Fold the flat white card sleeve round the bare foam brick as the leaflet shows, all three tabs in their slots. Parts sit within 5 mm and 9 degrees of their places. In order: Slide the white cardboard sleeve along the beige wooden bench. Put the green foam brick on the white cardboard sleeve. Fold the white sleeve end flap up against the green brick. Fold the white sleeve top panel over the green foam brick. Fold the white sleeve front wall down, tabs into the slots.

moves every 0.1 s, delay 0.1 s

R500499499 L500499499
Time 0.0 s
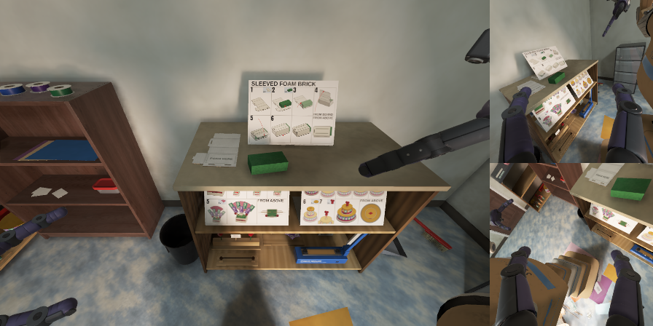C537 R550537299437573525571541558126t500426646i500574647e637523269 L439562280578507562561511422126t500575646i500426647e382586189

R500496499 L500496499e499495499
R500489498e500490497 L500489499e497485496
R501481498e501481495 L501481498e495475495
R501475498e500475493 L501475498e494470496
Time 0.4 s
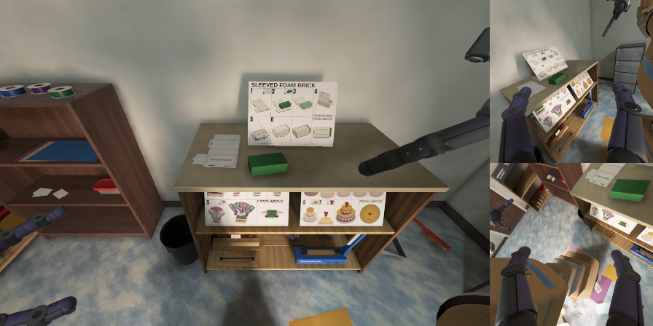C537 R550537299437573525571541558126t500426646i500574647e637523268 L439561280578507562561511422126t500575646i500426647e381586189

R500473499e500473493 L500473499e495470497
R500474499e500474494 L500474499e496471497
R500478500e501478498 L500478499e498473496
R500485500e502484503 L500485499e500476495
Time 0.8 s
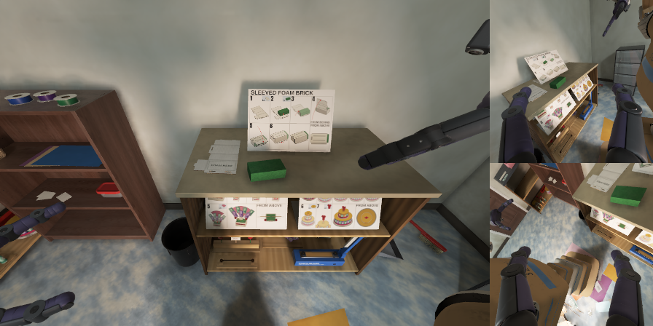C537 R549535300437573525571541558126t500426646i500574647e637521266 L439560281578507562561511422126t500575646i500426647e378583189

R500493499 Le501486495
L500498499
hold
hold
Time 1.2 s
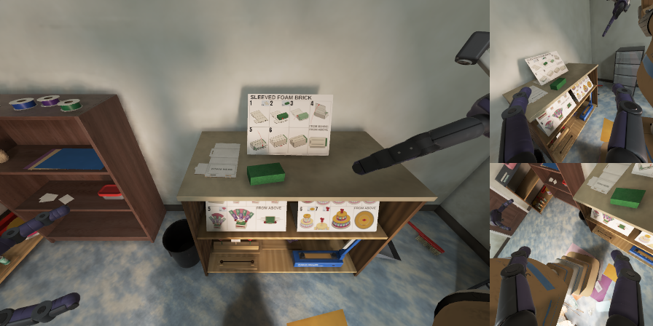C537 R549538301437573525571541558126t500426646i500574647e637522268 L439562282578507562561511422126t500575646i500426647e378581187

hold
B501500500
B506498500
B514494500
B524491499
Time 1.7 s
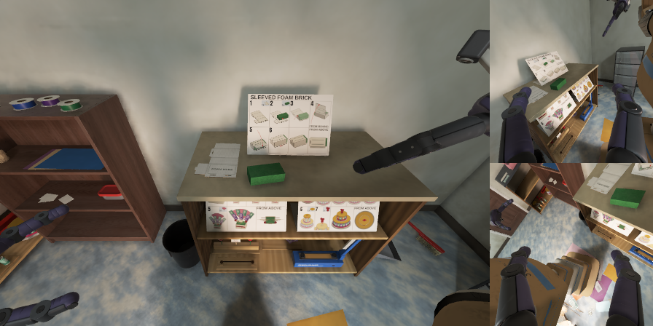C537 R549537301437573525571541558126t500426646i500574647e637522268 L439562282578507562561512422126t500575646i500426647e378581188

B533488499
B540485499
B545482499
B548481499
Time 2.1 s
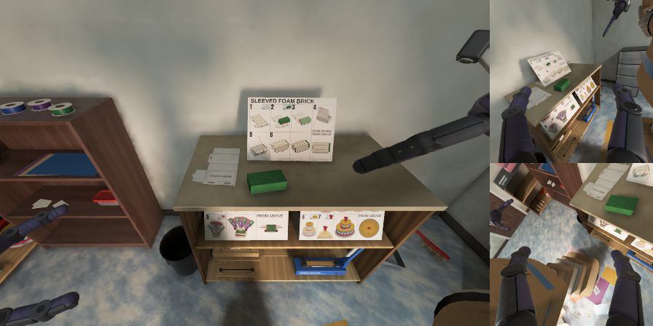C537 R549537301437573525571541558126t500426646i500574647e637522268 L439562282578507562561511422126t500575646i500426647e378581188

B549481499
B549482499
B544484499
B538486499
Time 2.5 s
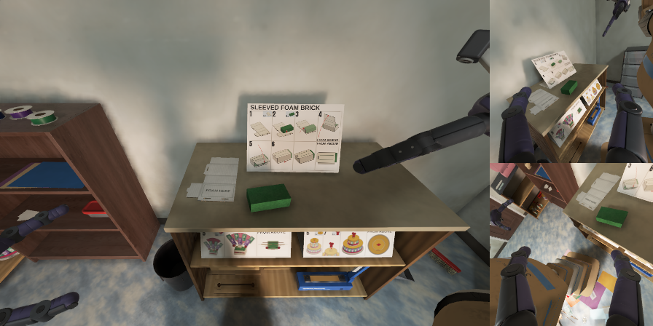C537 R549537301437573525571541558126t500426646i500574647e637522267 L439562282578507562561511422126t500575646i500426647e378581187

B531488499
B523491499
B513495500
L500499498
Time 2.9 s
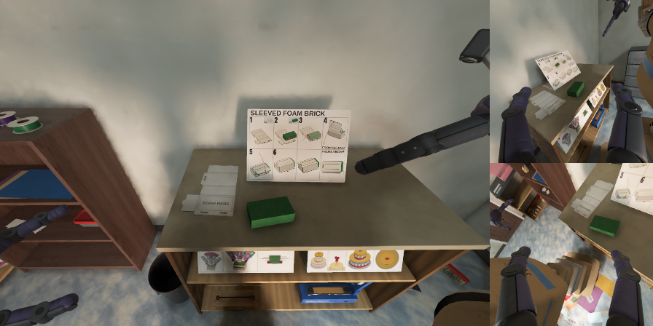C537 R549537300437573525571541558126t500426646i500574647e637522267 L439562281578507562561511422126t500575646i500426647e378581186

hold
hold
hold
hold
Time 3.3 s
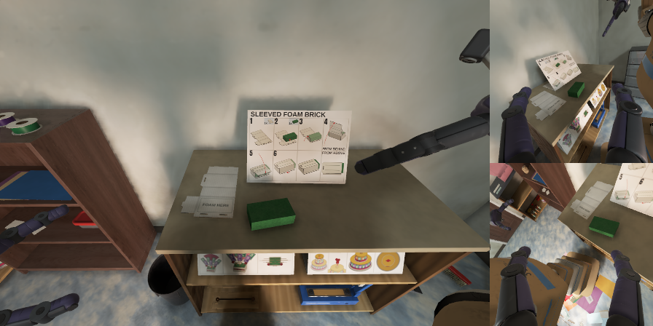C537 R549537300437573525571541558126t500426646i500574647e637522268 L439562281578507562561512422126t500575646i500426647e378581187

hold
hold
hold
hold
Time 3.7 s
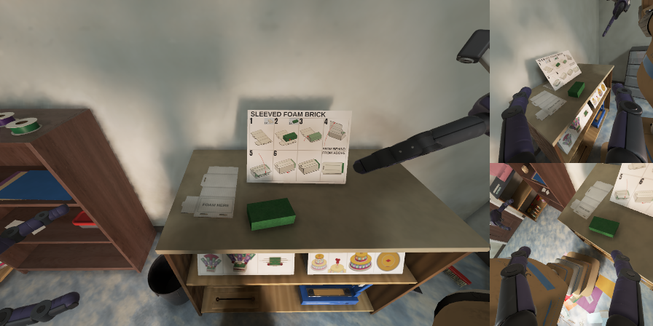C537 R549537301437573525571541558126t500426646i500574647e637522267 L439562282578507562561511422126t500575646i500426647e378581187

hold
R500500502494505504500t500505500i500494500 L498503510500495497500t500495500i500506500
R500501505487510508500t500512500i500488500 L495508523500490493500t500488500i500512500
R499503509480515512500t500512500i500489500 L493513536499487490500t500488500i500512500
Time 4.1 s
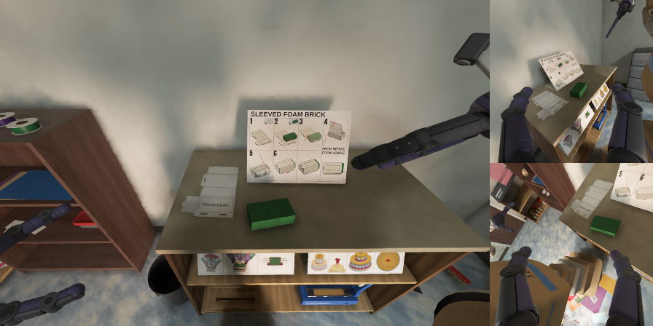C537 R549538302435572524572547551125t500429646i500570647e637523269 L438563285575504566565509425125t500571646i500430647e379582188

R499504512476518514500t500509499i500492499 L493517542498485489500t500490500i500511500
R499504512477517512500t500503501i500492501 L496519541497485490500t500493500i500511500
R499504510479515510500t500498500i500498500e487526543 L498519536496488492500t500495500i500511500
R499505508480515509500t500499500e487525534 L499517531495490493500t500495500i500511500e510512511
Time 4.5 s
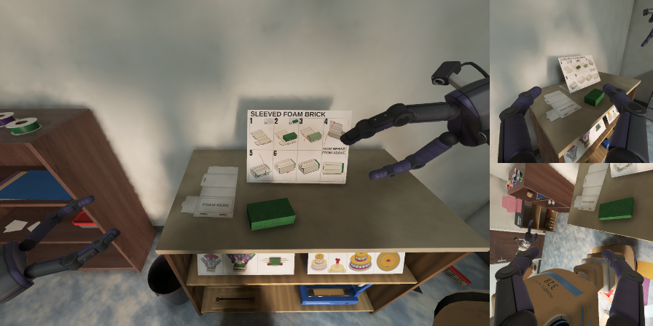C537 R548539306427567517569571514102t500439647i500558647e636532281 L435570302561496579579496439096t500558646i500445647e387594195

R499505509479515509500t500502499e494521515 L502519532494491494500t500494500i500511500e520518523
R500506511476516510500t500509501i500486501e499518502 L505523535492491495500t500493500i500509500
R500507513474518510500t500502500i500500499e500518499 L509525538491492496500t500492500i500505500e514515520
R500509515471519510500i500503499e500518499 L513528541489494497500t500492500i500503500e521509535
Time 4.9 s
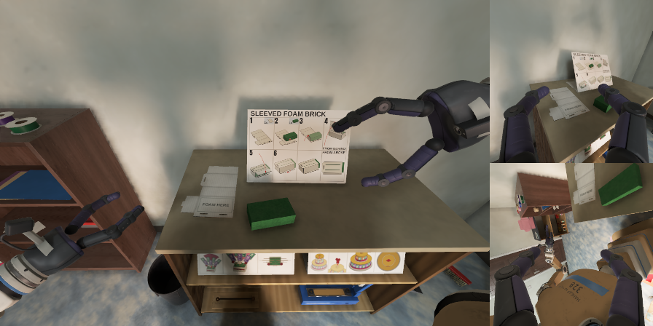C537 R548541311421560512556579474093t500443647i500553648e632542291 L436579317551499586585484450077t500550646i500457647e395601205

R499510515468520510500t500497499e500518497 L517531542488496499500t500496500i500501500e526508541
R499512516467520510500e502515494 L522532541487497501500i500511499
R499512517466520509500e503512489 L526531540486498504500i500501500
R500514517465519508500e502509493 L528531538485500506500t500497500
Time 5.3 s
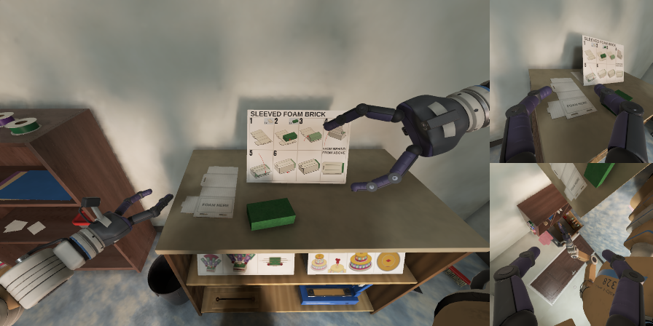C537 R547547318416554508531560426101t500441646i500558646e632550289 L444594335546514587587475458066t500545646i500462647e404604220

R499515516466519507500e500509497 L530530535486502510500
R498516516465519507500 L532531534486503513500
R499516516465519506500 L533530532486504516500
R499518517464519505500 L534530531486505520500
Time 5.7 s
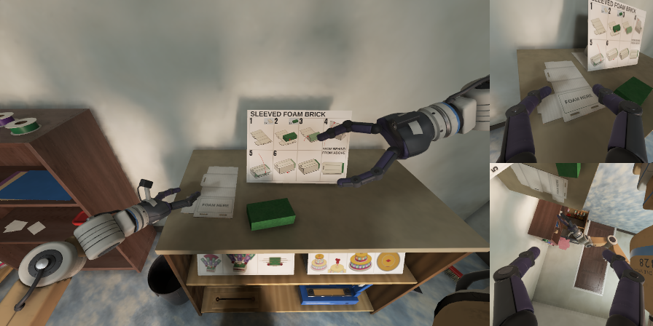C537 R547554326413548505502515401101t500441646i500559646e632554287 L458608351546538581589480459066t500542646i500459647e411600240

R499519516465518504500 L530527526487505521500
R498520515464518504500 L524522521490505520500
R498521514464518503500 L515514514493504515500
R498522514463518502500 L506505506
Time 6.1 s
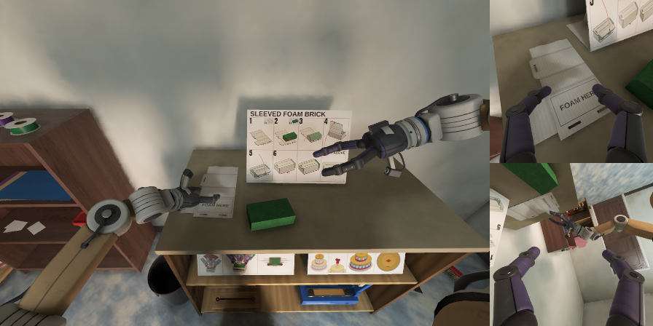C537 R546563333411545504477463410101t500441646i500559646e632556287 L470620361538561569589497454066t500542646i500459647e421588258

R498522514464517501500
R498523513465517500500
R498525513464518500500 L499499498500500501500
R499526513463519499500
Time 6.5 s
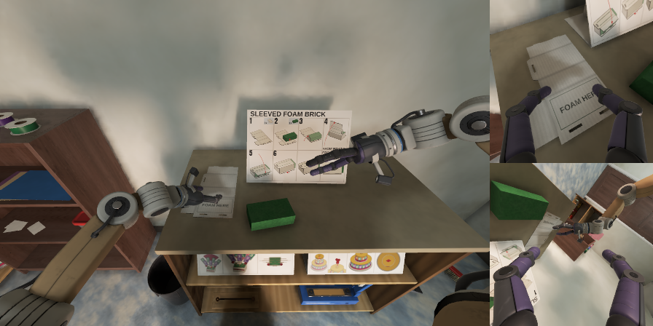C537 R545573340411546501460424449101t500441646i500559646e632553289 L470621362536564568588500453066t500542646i500459647e424584262

R499527512463519498500e495494511
R499527510464518497500
R497528509464518496500
R497529508465518495500
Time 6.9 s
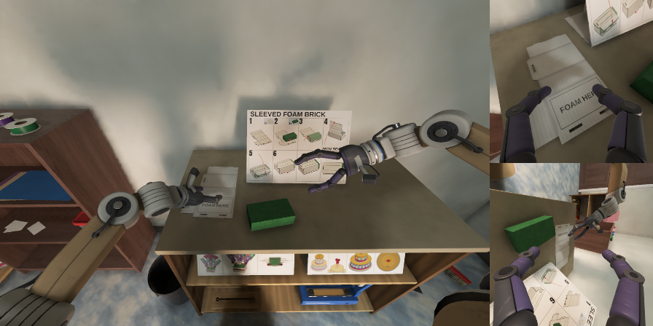C537 R545586345413549498451413507101t500441646i500559646e629552293 L470621362536564568588501453066t500542646i500459647e424584262

R498529507465518494500
R499529505465518493500
R498529505465519492500
R498530504465520491500
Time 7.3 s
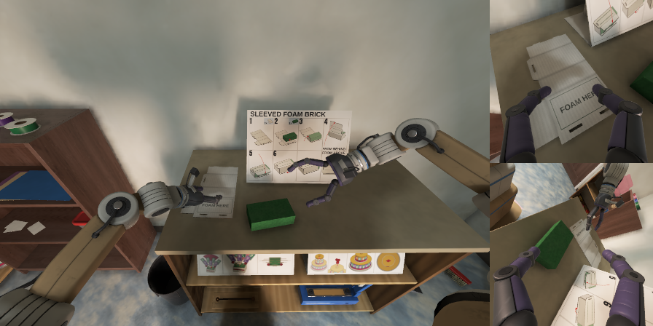C537 R545599349416554494454436561101t500441646i500559646e622561300 L470621362536564568588500453066t500542646i500459647e424584262

R499530503466520491500
R500529503468519490500
R500525502472516490500
R500520501477514491500
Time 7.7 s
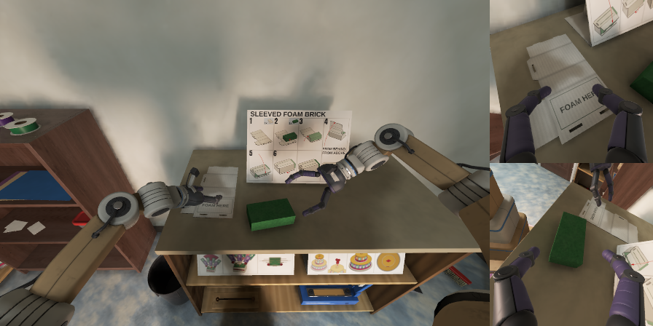C537 R545612351422561488471481594101t500441646i500559646e614565307 L471621362536564568588500453066t500542646i500459647e424584262

R500512500486510494500
R500505498494504497500
hold
hold
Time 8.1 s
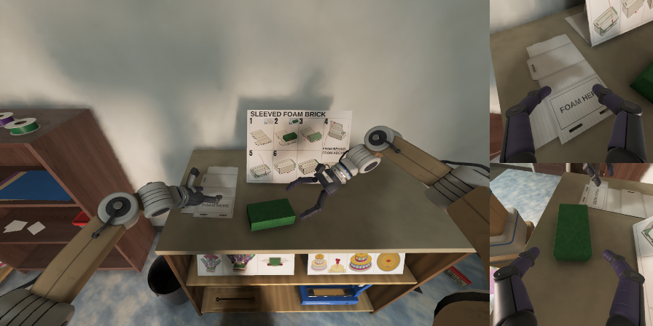C537 R545618351425564485480500598101t500441646i500559646e610565310 L471621362536564568588500453066t500542646i500459647e424584262

hold
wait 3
R499497497 L499497497
R498496496 L499496497
hold
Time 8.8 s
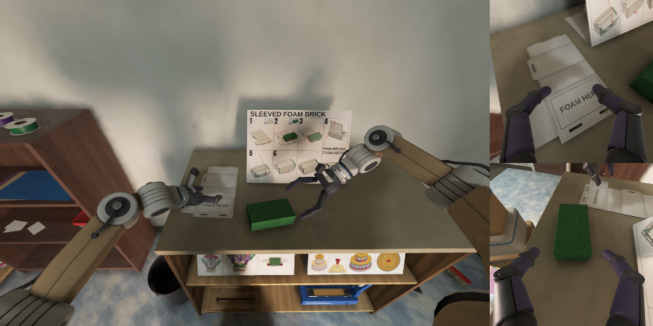C537 R545617351425564485480500598101t500441646i500559646e610565310 L470621362536564568588500453066t500542646i500459647e424584262

hold
hold
R492503497e498500502 L504509499500499500500
R484508496e497501502 L509520499
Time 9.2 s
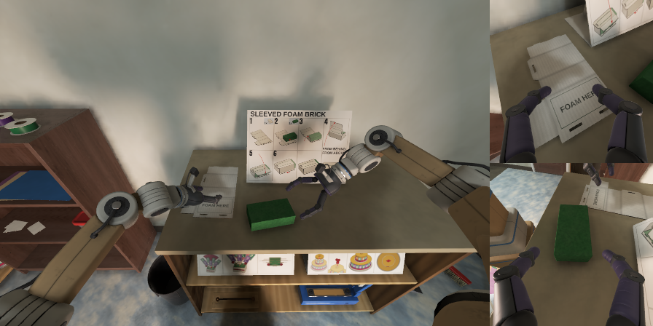C537 R544617351425564485480500598101t500441646i500559646e610565310 L470621362536564568588500453066t500542646i500459647e424584262

R477512495e494504503 L509526499500499499500
R473514495e492505504 L507523499
R472516494e491506505 L504518499
R473515494500500500500 L501512498
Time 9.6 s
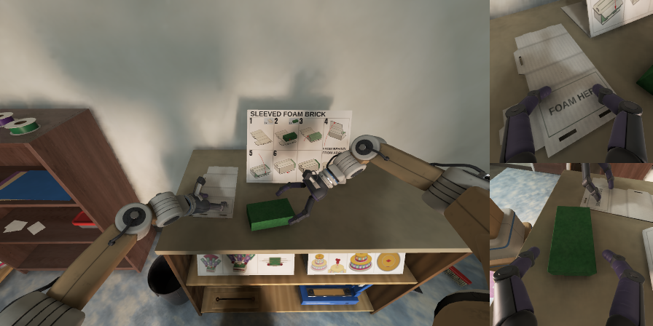C537 R535623349425564484480500598101t500441646i500559646e609566311 L475631362536564568589499454066t500542646i500459647e428586261

R479512495 L499504498
R484510496
R489508497
R492504498 Lt500499499
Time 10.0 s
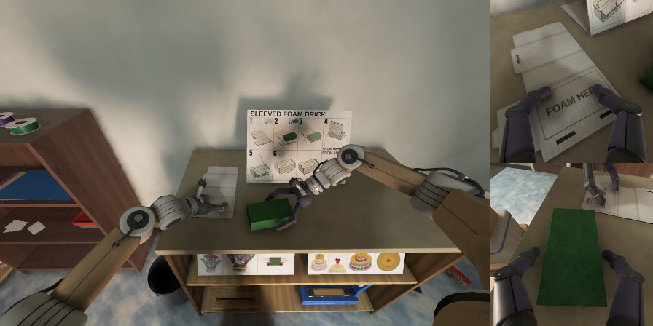C537 R526629348425564484480501598101t500441646i500559646e605570312 L475632363536563569589500454066t500542646i500459647e429587261

R496502498
hold
Lt500499500
hold
hold
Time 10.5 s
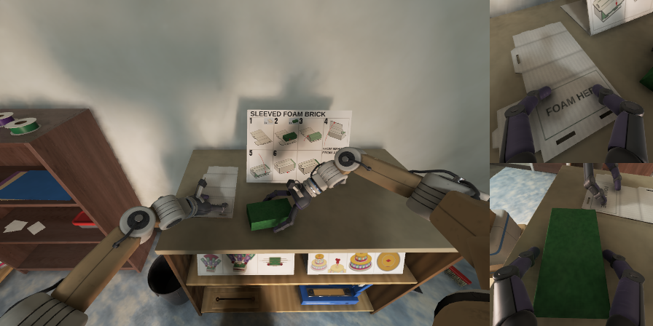C537 R525630348425564484480500598101t500441646i500559646e603571312 L475632363535563569589500454066t500542646i500459646e429587261

hold
hold
R500498500 Lt500499501
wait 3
Rt500514500i500487500
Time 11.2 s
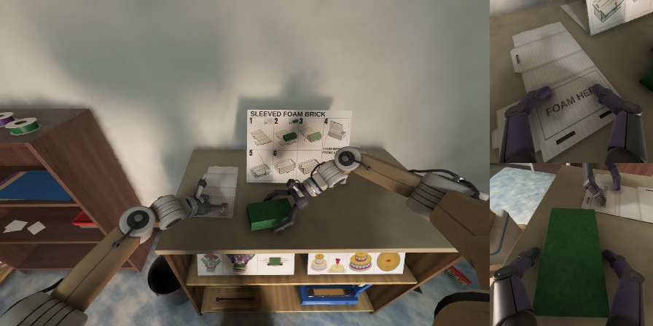C537 R525630348425564484480500598101t500441646i500559646e603571313 L475632363536563569589500454066t500541646i500459646e429587261

hold
Ri500488500 Lt500499500
hold
Rt500502500i500499500
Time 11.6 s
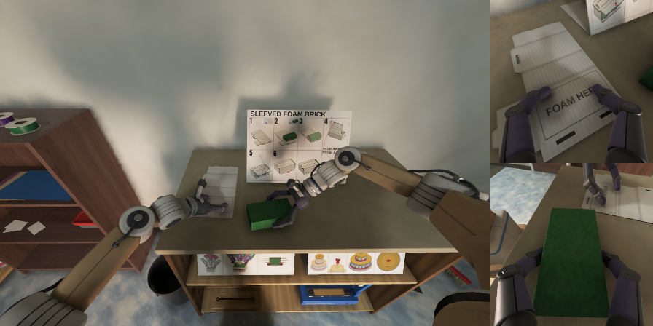C537 R525630348425564484480500598076t500454646i500547646e603571313 L475632363536563569589500454066t500541646i500459646e429587261

Rt500496501i500491500
Rt500503501i500481499
Rt500511500i500473497
Rt500515499i500480497
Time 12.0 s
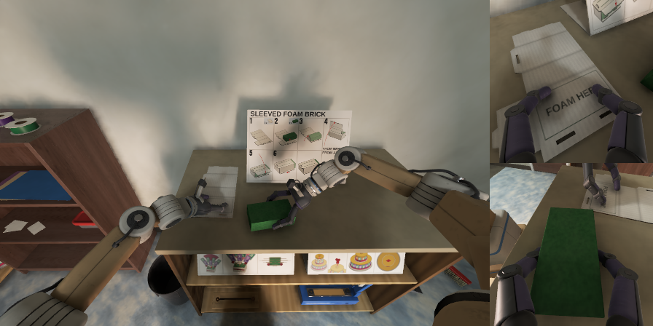C537 R525630348425564484480500598073t500451647i500541647e603571313 L475632363536563569589500454066t500541646i500459646e429587261

Rt500517498i500480496
Rt500512499i500486498
Rt500507500i500490499
Rt500504500i500493499
R499494498t500501500i500496500 L498504495t500499499i500500501
R499487498t500499500i500497500 L496504489
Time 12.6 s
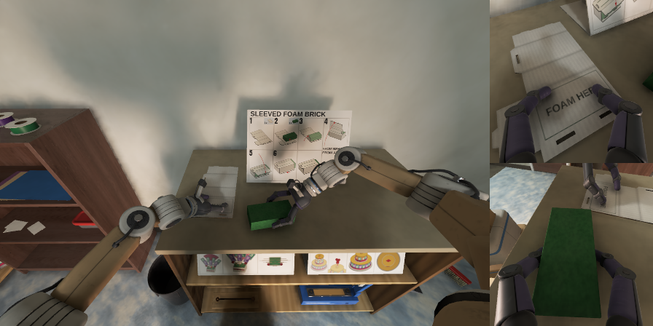C537 R525630348425564484480500598066t500455646i500538646e603571313 L475632363536563569589500454066t500541646i500459646e429587261

R499479496i500498500 L492504481499499500500
R497473490500501500500i500499500 L489504474498498500500t500501500
R493474480500504500500t500499500 L488503471e482515481
R489479468500507500500i500501500 L488504470i500501500e482513480
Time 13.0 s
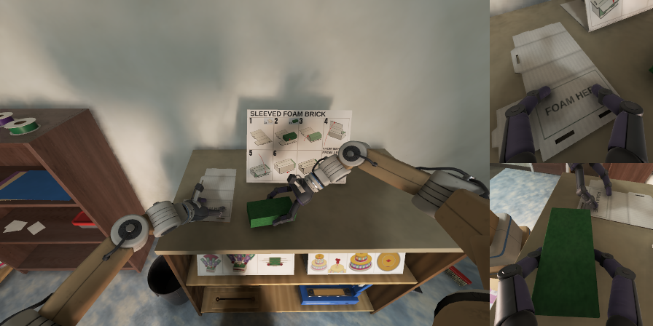C537 R524623346425564485481500598068t500453646i500537647e606569311 L473632357535563569589501455066t500541645i500458647e424592255

R486484459500508500500 L489504470i500501500e485513479
R484487454500509500500t500502500i500498500 L488504469498499500500e486513478
R485489457500508501500 L488504470i500502500e486511478
R487490463500506501500i500498500 L488504470498499500500t500501501e486510478
